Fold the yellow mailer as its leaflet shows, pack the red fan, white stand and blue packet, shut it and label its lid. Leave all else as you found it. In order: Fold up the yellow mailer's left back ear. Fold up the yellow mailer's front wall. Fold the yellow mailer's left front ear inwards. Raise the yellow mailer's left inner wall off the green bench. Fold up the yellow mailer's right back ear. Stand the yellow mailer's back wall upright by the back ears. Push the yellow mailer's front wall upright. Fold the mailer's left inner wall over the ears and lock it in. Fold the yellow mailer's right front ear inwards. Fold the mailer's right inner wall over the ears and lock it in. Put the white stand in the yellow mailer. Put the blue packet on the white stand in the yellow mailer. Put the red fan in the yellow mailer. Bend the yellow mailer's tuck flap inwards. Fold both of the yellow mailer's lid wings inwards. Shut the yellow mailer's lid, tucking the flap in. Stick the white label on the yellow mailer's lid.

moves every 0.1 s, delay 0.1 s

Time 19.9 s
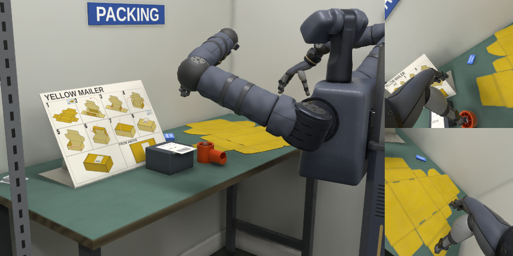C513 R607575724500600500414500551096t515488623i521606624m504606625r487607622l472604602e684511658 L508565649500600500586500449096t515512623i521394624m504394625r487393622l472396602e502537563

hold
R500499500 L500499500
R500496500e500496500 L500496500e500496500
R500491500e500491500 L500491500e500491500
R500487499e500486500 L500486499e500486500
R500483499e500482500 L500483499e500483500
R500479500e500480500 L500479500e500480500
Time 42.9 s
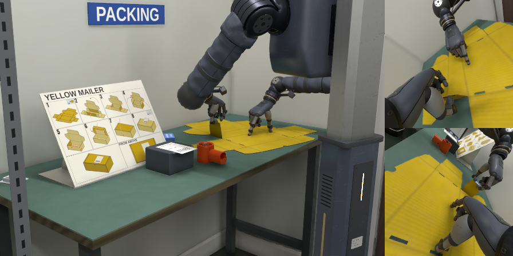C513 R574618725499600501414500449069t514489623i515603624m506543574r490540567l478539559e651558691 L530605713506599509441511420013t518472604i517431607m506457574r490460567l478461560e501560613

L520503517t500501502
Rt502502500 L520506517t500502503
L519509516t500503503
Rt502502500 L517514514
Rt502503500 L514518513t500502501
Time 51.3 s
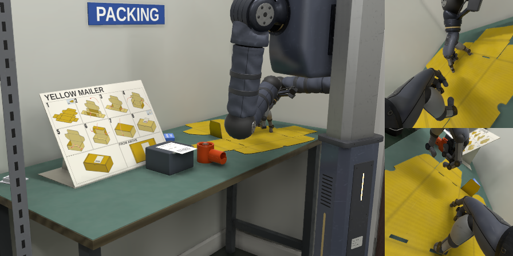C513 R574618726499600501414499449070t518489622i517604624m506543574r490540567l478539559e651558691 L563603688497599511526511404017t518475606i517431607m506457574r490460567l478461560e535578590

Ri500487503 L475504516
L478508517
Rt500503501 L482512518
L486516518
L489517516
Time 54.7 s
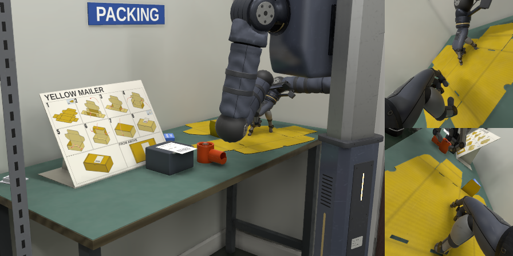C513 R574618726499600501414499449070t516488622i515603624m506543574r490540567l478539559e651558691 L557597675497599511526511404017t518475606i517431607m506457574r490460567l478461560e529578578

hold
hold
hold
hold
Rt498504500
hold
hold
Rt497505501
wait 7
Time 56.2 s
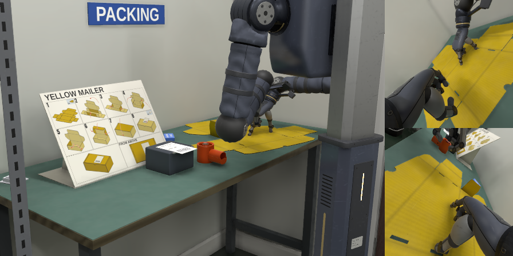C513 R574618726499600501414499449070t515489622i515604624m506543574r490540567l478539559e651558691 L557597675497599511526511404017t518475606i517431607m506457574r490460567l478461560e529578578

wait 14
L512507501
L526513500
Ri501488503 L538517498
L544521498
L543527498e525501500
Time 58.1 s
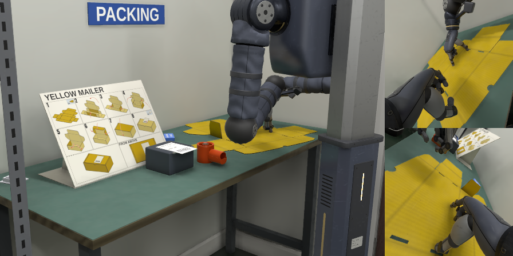C513 R574618726499600501414500449070t515489622i515604624m506543574r490540567l478539559e651558691 L572604674497599511526511404017t518475606i517431607m506457574r490460567l478461560e540579578

L537530499e519500501
L521531500
L506530501
L499524502
L498517502
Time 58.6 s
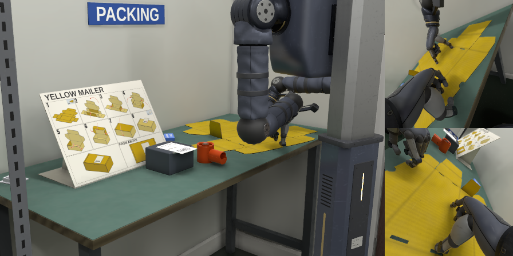C513 R574618726499600501414500449070t516489622i515604624m506543574r490540567l478539559e651558691 L582619673497599511526511404017t518475606i517431607m506457574r490460567l478461560e545579577

L498511503
Rt496504501 L498508503
L497505504
L496503505t500500501
R503514499t497504500 L493503509
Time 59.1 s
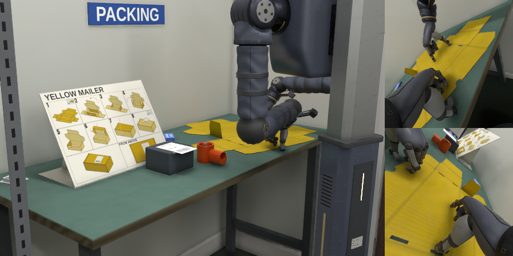C513 R574618726499600501414499450070t515489622i515603624m506543574r490540567l478539559e651558691 L582622674497599511526511404016t517475605i517431607m506457574r490460567l478461560e544579578

R504514497 L492503511
L493503508
R503514498t499504501 Lt499499501
hold
Rt501504501 Lt498498501
Rt502504501i504488503
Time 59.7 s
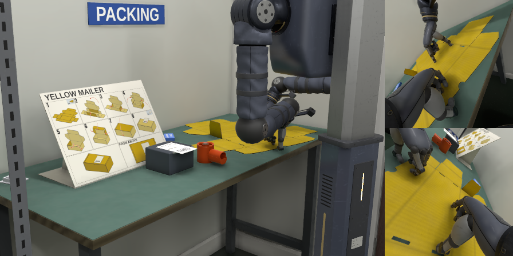C513 R574618725499600502414500450069t513489622i513604624m506543574r490540567l478539559e652558690 L581622676497599510526511404019t518478607i517431607m506457574r490460567l478461560e544579579

Lt497497500
Rt503503501i505487503 L496502504t497496500
L496498504t497495500
Rt503503501i505487504 L495492504
Rt503503501 L495487504t497494498
Ri505487504 L494484506t497493497e496500505
L494481508501500500500t497492497e495500507
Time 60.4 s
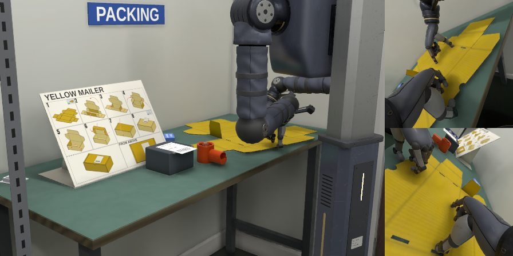C513 R574618725499600502413500450069t515489622i514604624m506543574r490540567l478539559e652558690 L580617676497599510526511404020t517479608i517431607m506457574r490460567l478461560e544579580

L492480511502500501500t498491496
Ri505488503 L492482511502500501500t501499499
R503514498 L492483512502500501500t502503501
R502514500 L492485512502500500500t502504501
L494490510
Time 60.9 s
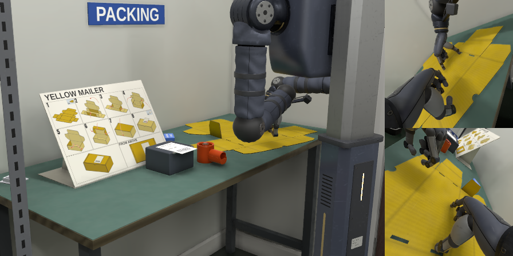C513 R574618726499600501413500450069t516489623i516604624m506543574r490540567l478539559e652558690 L576608681496599514526515405015t516473606i517431607m506457574r490460567l478461560e542579584

hold
L499501502500500500500
Rt499503500
hold
Rt498503500i502487503
hold
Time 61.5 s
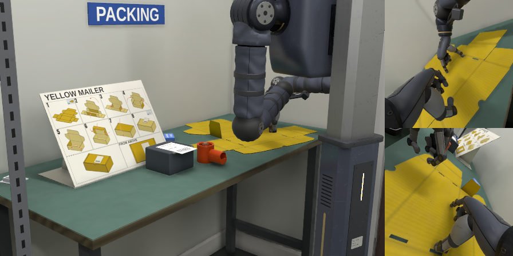C513 R574618726499600501413500450070t517489622i516604624m506543574r490540567l478539559e651558691 L575606683496599515526516405016t517475606i517431607m506457574r490460567l478461560e542579585

hold
Rt498503500i502487503
Rt497503500i501487503
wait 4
L502506494500497500500
L506512485499493500500
Ri501487503 L510517477499489500500
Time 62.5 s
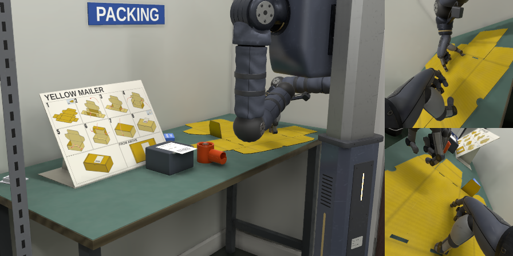C513 R574618726499600501414499450070t516489622i516604624m506543574r490540567l478539559e651558691 L577608679495599515531515406016t517475606i517431607m506457574r490460567l478461560e544579581

L511521476499488500500
Rt497503500 L508522484499492499500e509499487
L503522495
L498519501
L498515502
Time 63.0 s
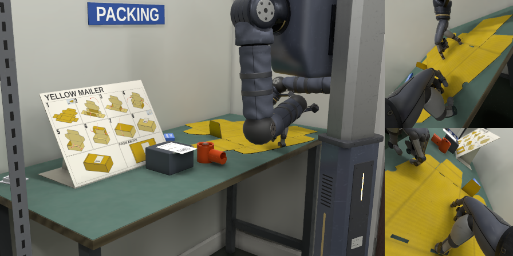C513 R574618726499600501414499450070t516489622i515604624m506543574r490540567l478539559e651558691 L580619672494599513542514410016t517475606i517431607m506457574r490460567l478461560e549578575

L498511502
L498508503
Rt497503501 L497505504
L497504506
R503514498 L494503509t500501501
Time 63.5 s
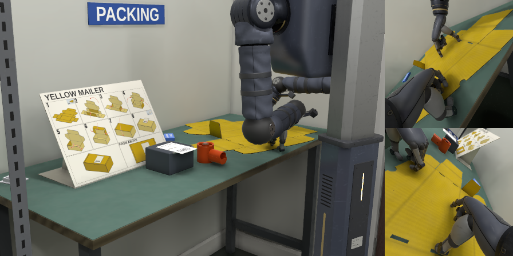C513 R574618726498600501414499450070t515489622i515604624m506543574r490540567l478539559e651558690 L580622673494599513542514410016t517475605i517431607m506457574r490460567l478461560e549579576

R504514497 L492503510
L494503507t500501502
R504514498
Rt500503501i504487504 L496504505
Ri505487504
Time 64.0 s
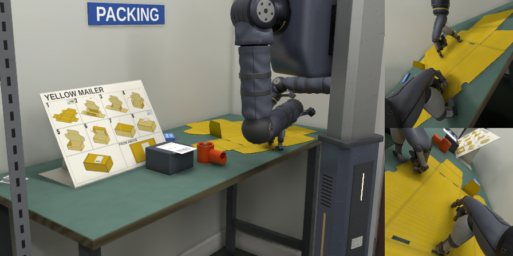C513 R574618725499600502413500450070t513489622i513604624m506543574r490540567l478539559e652558690 L579622674495599513542514410018t517477607i517431607m506457574r490460567l478461560e548579577

Rt501503501 Lt500498500
Rt502503500i506488503 Lt500497500
hold
Rt502503500
Ri506487504 Lt500496500
Rt503503501 Lt500495500
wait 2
